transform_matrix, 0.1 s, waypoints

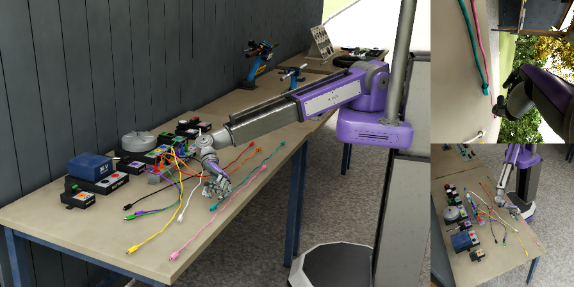R 520 615 43, 11 80 -58, -98 19 7, 5, tips 18 31 103, 18 65 104, 6 36 86, -9 31 78, -18 32 69. Base. Camera 108 1967 805, 27 -89 -37, -96 -29 1
matrix: -0.166 -0.980 0.114 0.520 -0.564 0.189 0.804 0.615 -0.809 0.069 -0.584 0.043; gripper: 0.005; thumb: 0.018 0.031 0.103; index: 0.018 0.065 0.104; middle: 0.006 0.036 0.086; ring: -0.009 0.031 0.078; little: -0.018 0.032 0.069
base: 0.000 0.000 0.000

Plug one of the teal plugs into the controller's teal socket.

matrix: -0.161 -0.981 0.108 0.520 -0.567 0.181 0.804 0.617 -0.808 0.068 -0.585 0.030; gripper: 0.007; thumb: 0.018 0.030 0.104; index: 0.018 0.065 0.105; middle: 0.006 0.037 0.087; little: -0.018 0.032 0.071
base: 0.000 0.001 0.000
